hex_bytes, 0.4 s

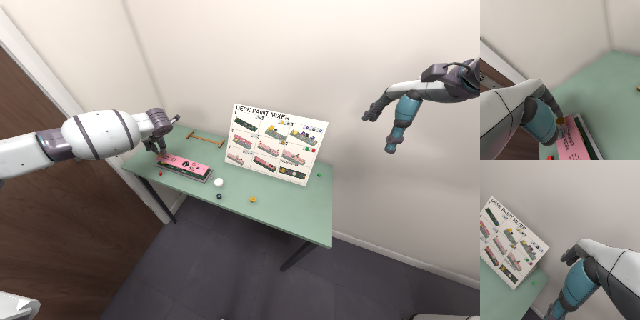R 393 276 367, 0 100 0, 16 0 99, 119, tips 21 -14 152, 30 130 154, 6 130 155. L -410 578 576, 0 100 -2, 93 -1 -36, 6, tips 22 -40 152, 24 -78 154, 9 -56 87. Base. Head 9 48. Camera 645, 0 74 67, 100 0 0

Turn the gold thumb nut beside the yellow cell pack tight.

800800800800800800000800800800800800800800800800800800800800800800FFF7B87C2807847829803800800800800800800800800
